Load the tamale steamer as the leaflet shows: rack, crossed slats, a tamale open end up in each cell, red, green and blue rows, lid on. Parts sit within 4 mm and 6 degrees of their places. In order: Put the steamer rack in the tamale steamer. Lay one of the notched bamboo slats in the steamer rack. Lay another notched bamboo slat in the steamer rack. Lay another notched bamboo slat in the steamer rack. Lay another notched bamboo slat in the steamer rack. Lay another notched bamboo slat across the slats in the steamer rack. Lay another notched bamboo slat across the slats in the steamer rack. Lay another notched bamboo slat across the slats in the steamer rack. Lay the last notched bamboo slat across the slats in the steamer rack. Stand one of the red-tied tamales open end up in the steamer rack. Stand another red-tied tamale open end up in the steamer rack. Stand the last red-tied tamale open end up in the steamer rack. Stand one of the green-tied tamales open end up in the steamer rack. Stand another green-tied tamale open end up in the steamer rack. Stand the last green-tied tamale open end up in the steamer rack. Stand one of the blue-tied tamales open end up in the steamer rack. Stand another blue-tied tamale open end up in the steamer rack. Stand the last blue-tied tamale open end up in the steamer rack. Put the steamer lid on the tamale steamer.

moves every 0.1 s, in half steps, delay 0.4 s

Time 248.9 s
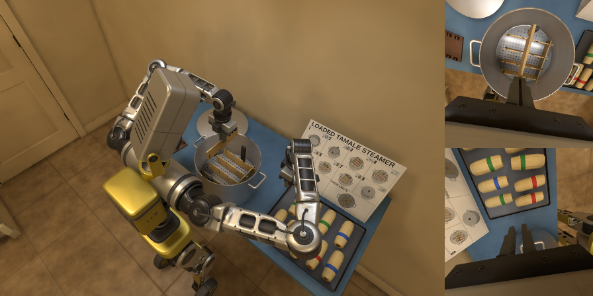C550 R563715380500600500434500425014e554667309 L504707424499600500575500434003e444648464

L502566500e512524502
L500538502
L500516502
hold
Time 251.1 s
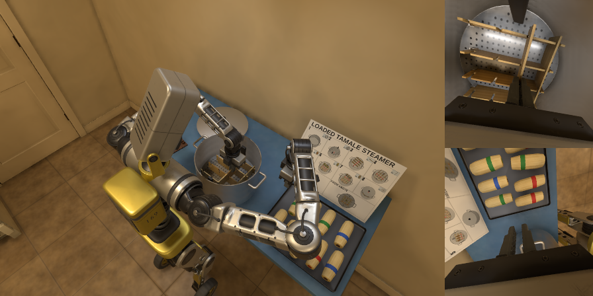C550 R563715380500600500434500425014e554667309 L510749420500600500575500434003e458667461

hold
hold
L500502500500500500511
hold
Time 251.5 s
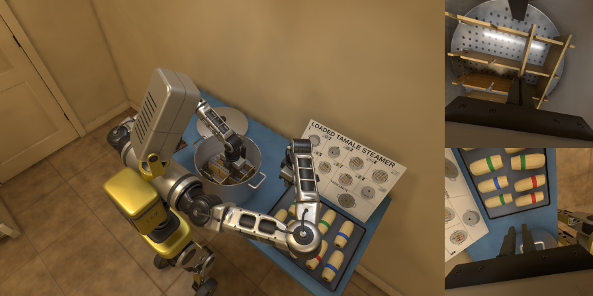C550 R563715380500600500434500425014e554667309 L510755420500600500575500434003e459670461

hold
hold
L500486500
L500464500
L497436504
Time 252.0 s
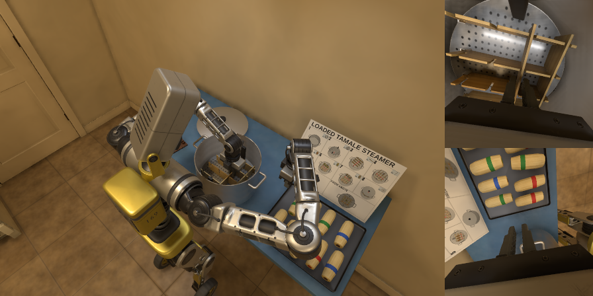C550 R563715380500600500434500425014e554667309 L510755420500600500575500434014e459671461

L491412507e474450508
L479402517e461444516
L463406528500502502500e447448526
L449422540500504502506e433456535
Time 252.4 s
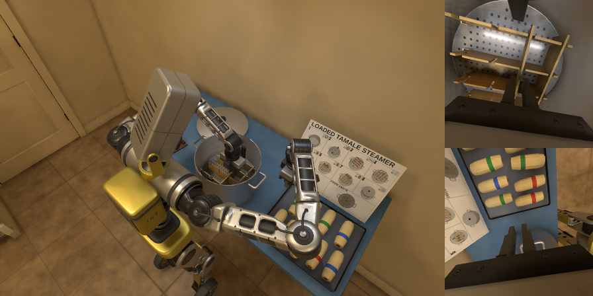C550 R563715380500600500434500425014e554667309 L510752420500600500575500434014e458669461

L432440551500506502500e420468541
L423460560e409480545
L416478565500504500500e401492546
L414492567500504500500e397502543
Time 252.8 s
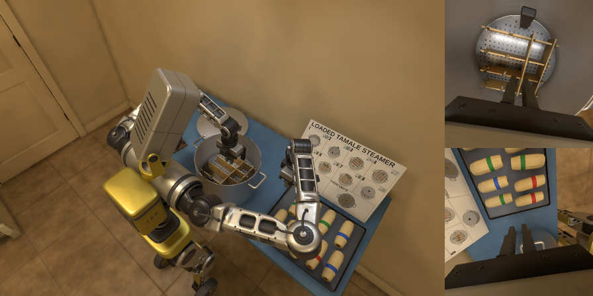C550 R563715380500600500434500425014e554667309 L506732423500600500575500434014e450658465

L412498566500504502500e394510537
L412500566500504502500e392514528
L414500567500504502500e389518520
L413500569502504502500e386524513
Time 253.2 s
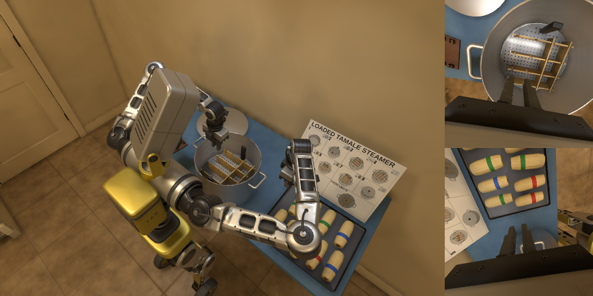C550 R563715380500600500434500425014e554667309 L488722437501600500572499431020e425653477

L413500569502504500500e386530503
L412500566500504500500e386534493
L412500566500504502500
L411500568502504502500
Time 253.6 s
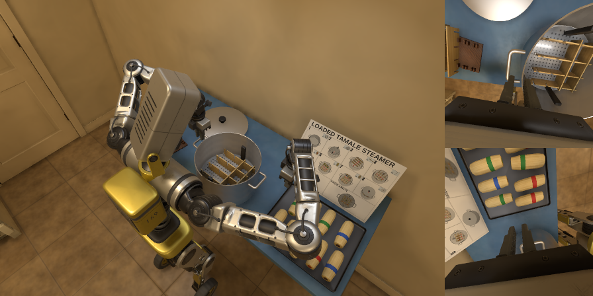C550 R563715380500600500434500425014e554667309 L469722452500600499570499429020e400657481

L413500569502504502500
L414508567500504502500
L416520567500504502500
L421538562502504502500
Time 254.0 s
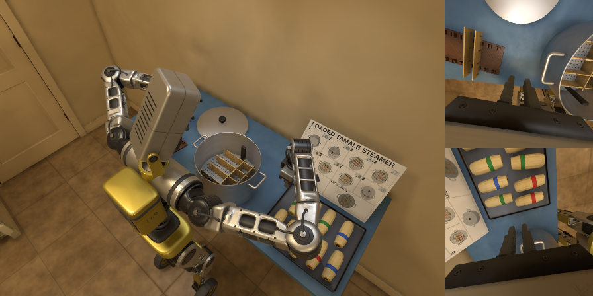C550 R563715380500600500434500425014e554667309 L452722464501600499568499427020e382664480

L430560555502504502500
L444580543502504502500
L462596530500504500500
L479596517
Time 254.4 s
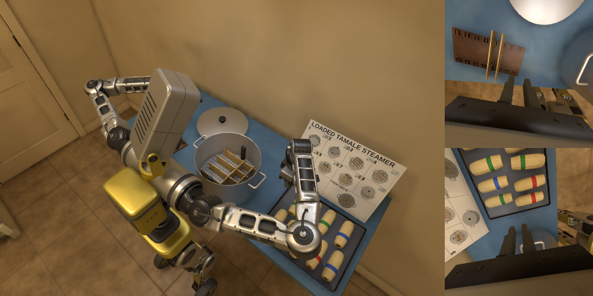C550 R563715380500600500434500425014e554667309 L434723479501600499566499425020e362675473

L490584509
L497560504502500500500
L500534500
L500514500
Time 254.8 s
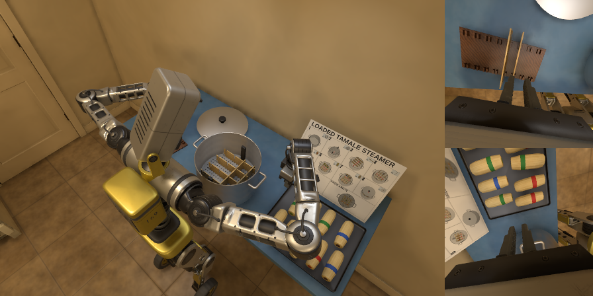C550 R563715380500600500434500425014e554667309 L422740488500600499563499422020e353683466

L500504500
hold
hold
L502516502
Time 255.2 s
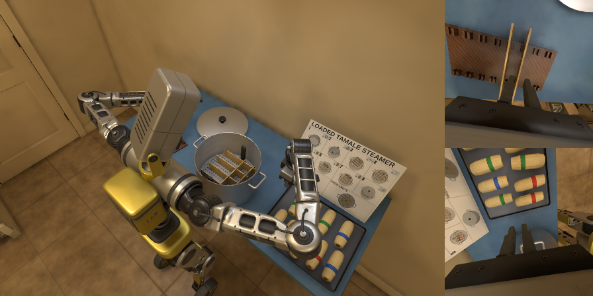C550 R563715380500600500434500425014e554667309 L421753489500600500563500422020e353685467

L504532503
L502534502
L500528500
L500522500
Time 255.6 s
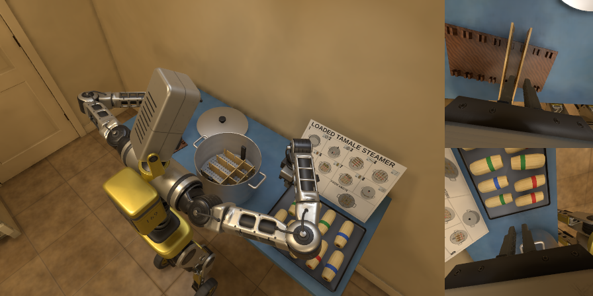C550 R563715380500600500434500425014e554667309 L421754489500600500563500422020e353685467

L500516500
hold
L500502500
L500500500500500500480
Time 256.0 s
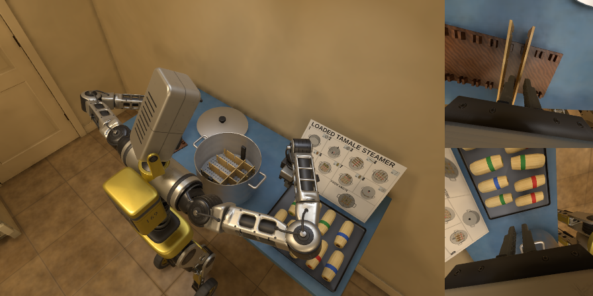C550 R563715380500600500434500425014e554667309 L421762489500600500563500422020e356685469

hold
hold
hold
L500496500
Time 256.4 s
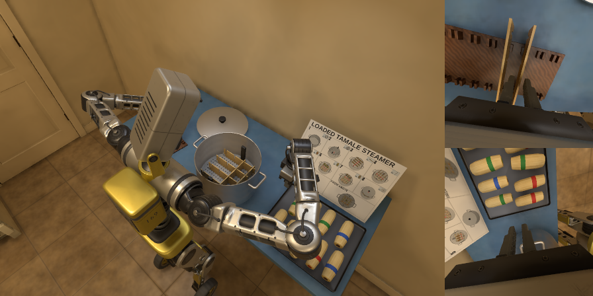C550 R563715380500600500434500425014e554667309 L421763489500600500563500422020e356685469

L500478500
L502452500
L502422498
L507402495500498500500
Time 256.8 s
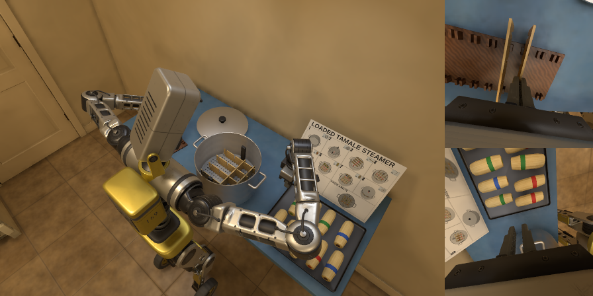C550 R563715380500600500434500425014e554667309 L421763489500600500563500422003e356685469

L516394487
L530396477500496502500
L546406467500494502500
L558418457
